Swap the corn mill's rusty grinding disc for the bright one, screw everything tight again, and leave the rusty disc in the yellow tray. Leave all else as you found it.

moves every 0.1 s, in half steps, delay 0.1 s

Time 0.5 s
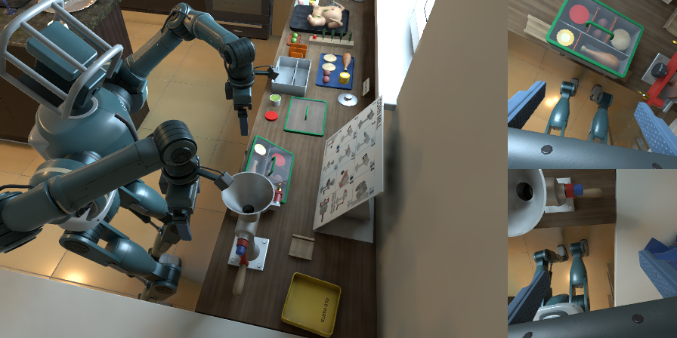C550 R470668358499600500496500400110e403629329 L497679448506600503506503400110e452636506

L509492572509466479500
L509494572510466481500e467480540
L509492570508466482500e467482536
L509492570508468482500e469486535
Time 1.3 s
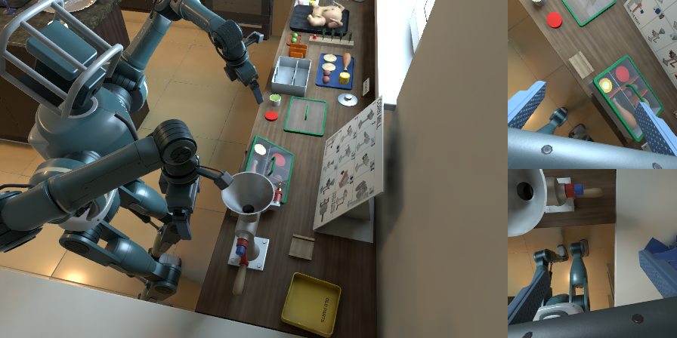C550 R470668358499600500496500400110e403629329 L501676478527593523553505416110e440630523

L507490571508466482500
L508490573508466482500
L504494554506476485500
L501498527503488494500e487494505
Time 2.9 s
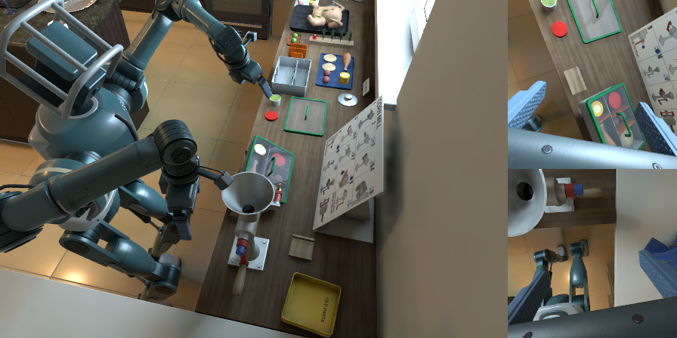C550 R470668358499600500496500400110e403629329 L505682482536590523569491428110e439633530

L505558404460510501500e548562508
L500554400456510503500e549570510
L497548397453506505500e545576512
L490540398447504506500e541582512
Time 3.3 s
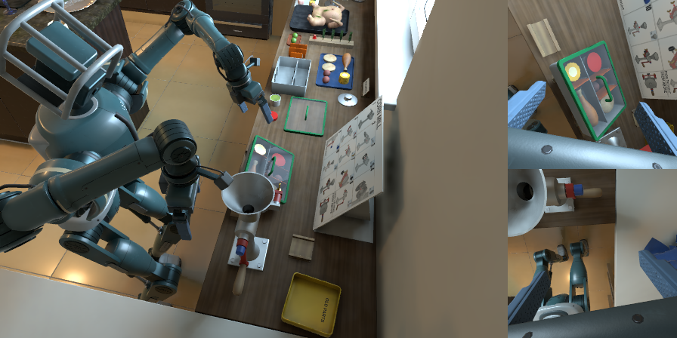C550 R470668358499600500496500400110e403629329 L506694462535593494565471429110e449645531

L489530404445500507500e534586513
L488518415444496510500e528590514
L490506426445494512500e521588514
L493498440448492512500e514584513
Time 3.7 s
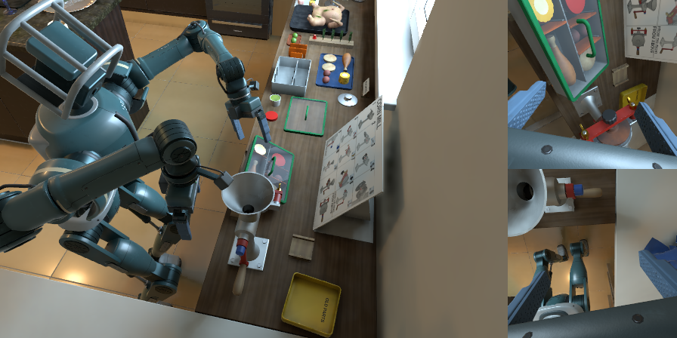C550 R470668358499600500496500400110e403629329 L503699443529586458568451446110e456663534

L495492453452492512500e508578511
L499488464457490512500e502568512
L502486474462490509500e500562509
L503488485468490508500e497550511
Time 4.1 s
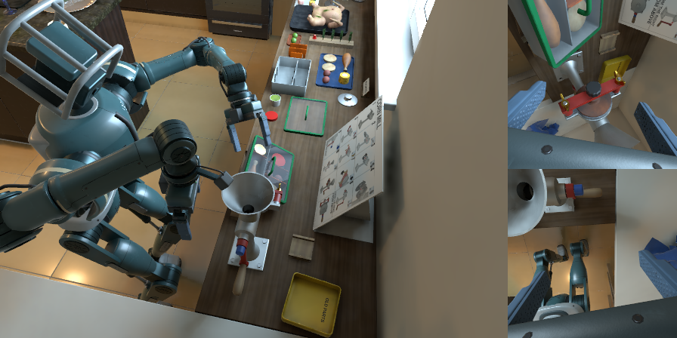C550 R470668358499600500496500400110e403629329 L502696433526568432577442471110e459682536

L501490490474492507500e495540507
L504492495482494505500e495530507
L503494496490498503500e497516504
hold
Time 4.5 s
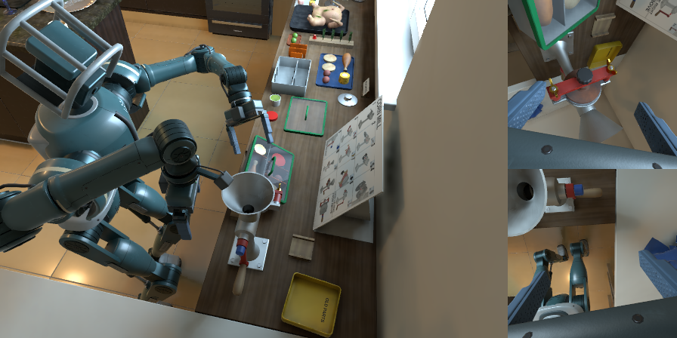C550 R470668358499600500496500400110e403629329 L503695432527559424580442483110e458687537

L500500500498500501500
hold
hold
L502520487492506502460
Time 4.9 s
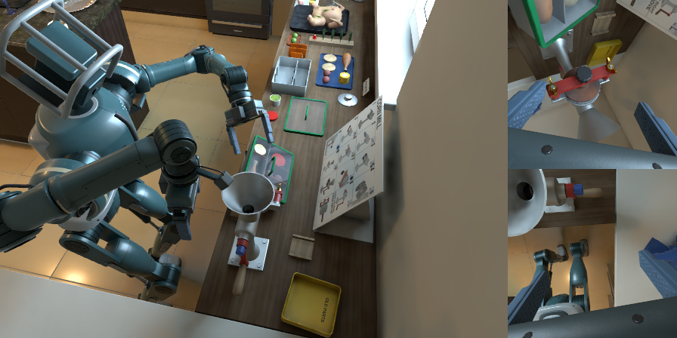C550 R470668358499600500496500400110e403629329 L503695432526559423580443483110e458688538

L505542475484512504460
L508558464478516505460
L507556458475518504460
L504546457480514504463
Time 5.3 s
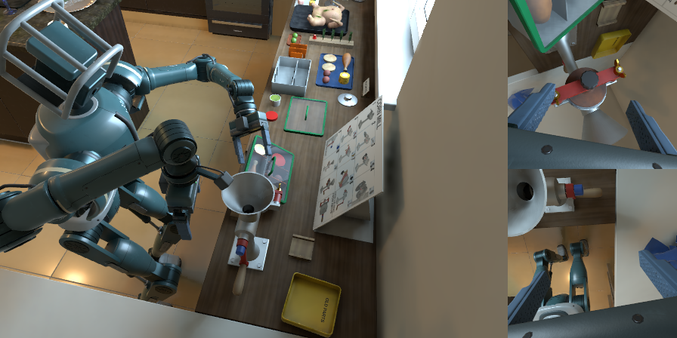C550 R470668358499600500496500400110e403629329 L504703426517550415580443483084e458696536

L502530462488510502500
L502514478494504501500
L502504492
hold
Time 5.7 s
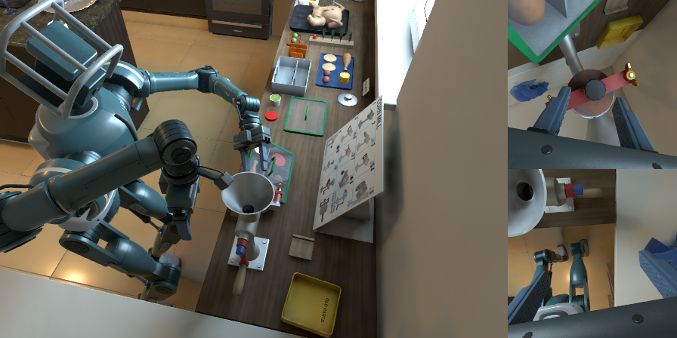C550 R470668358499600500496500400110e403629329 L504709420511543410580443483052e459705531

hold
hold
L497500499e499522489
Le496544480
Le493558470
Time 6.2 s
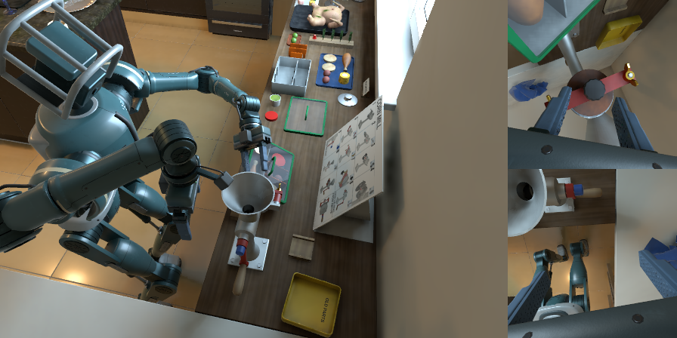C550 R470668358499600500496500400110e403629329 L504708420512543410580443483052e459706530

L500502500e493558465
Le491556462
L500502500500502500500e491554457
Le489550451
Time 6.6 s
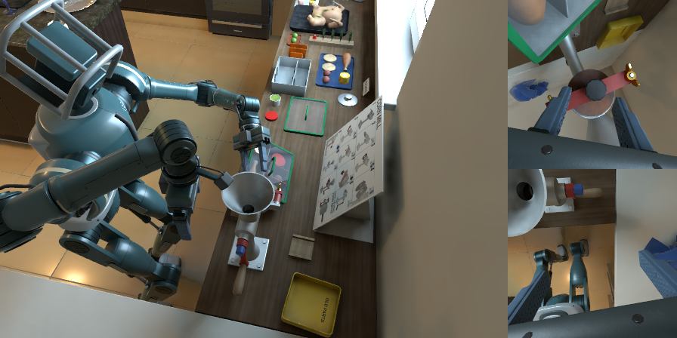C550 R470668358499600500496500400110e403629329 L504708420512542410580443483052e457718523

Le491542457
hold
hold
hold
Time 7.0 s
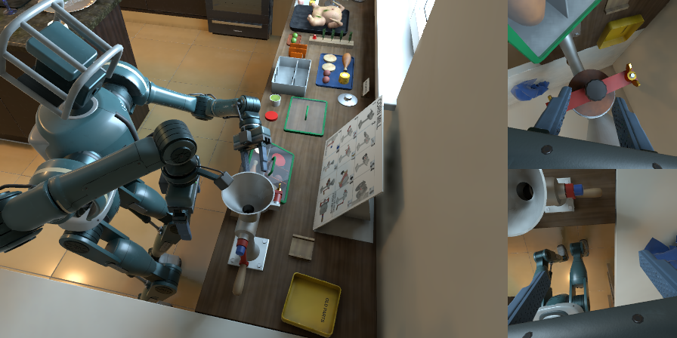C550 R470668358499600500496500400110e403629329 L504708420511542410580443483052e455726515

hold
L495494482497500499500
L491490466496500500500
L491490462
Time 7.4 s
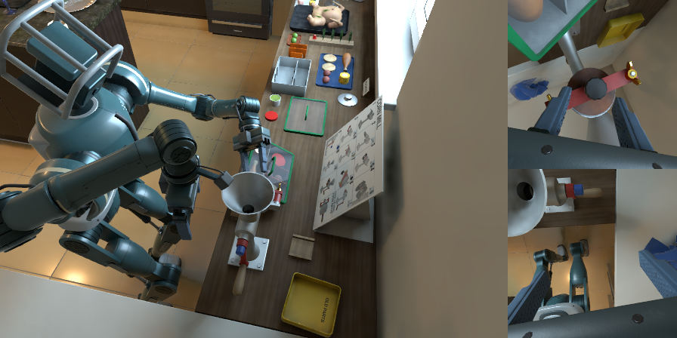C550 R470668358499600500496500400110e403629329 L504708418511541410580442484052e455726515

L493496470
L496502475
L494508481
L489524488
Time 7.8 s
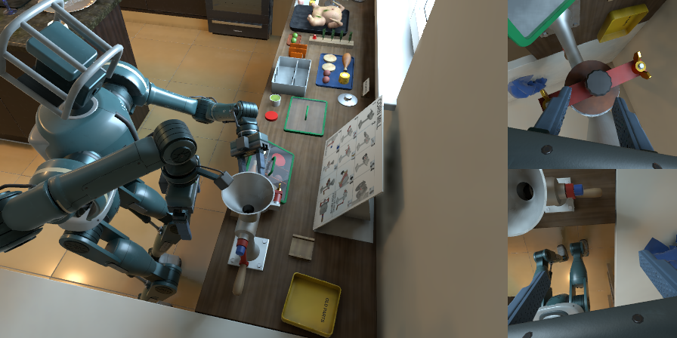C550 R470668358499600500496500400110e403629329 L502707411511540409580443484052e457726511

L481536499499500498500
L469524505499500494500
L454514511500500491500e473528521
L441502513501504490500
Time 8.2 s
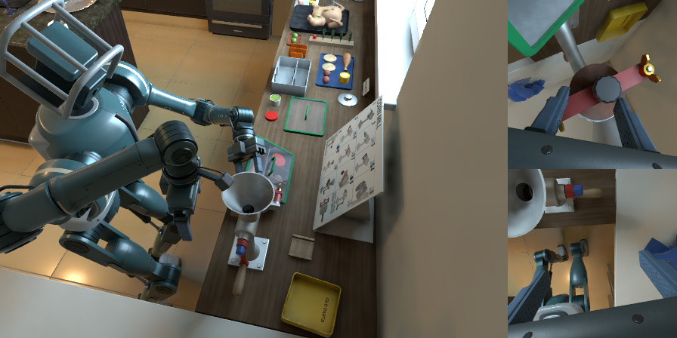C550 R471668357499600500496500400110e403629329 L499709411516536408576436488053e453730513

L443492513504504491500
L454458502501506493500
L483436498499504489500
L523454497498500488500
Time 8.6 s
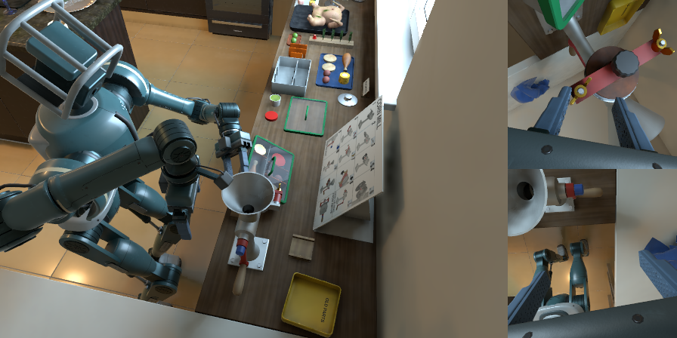C550 R470668358499600500496500400110e403629329 L491703412517536408570430486052e453730515

L551484493497500486500
L554518491495500487500
L537546493497500486500
L498554501497498486500
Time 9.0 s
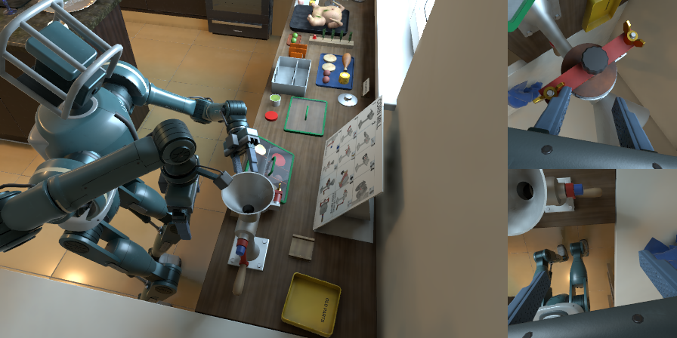C550 R470668358499600500496500400110e403629329 L500705411520531407563423488052e453730513

L461540508499498485500
L440510512499500485500e465532523
L441484509500502487500
L463452504497502486500
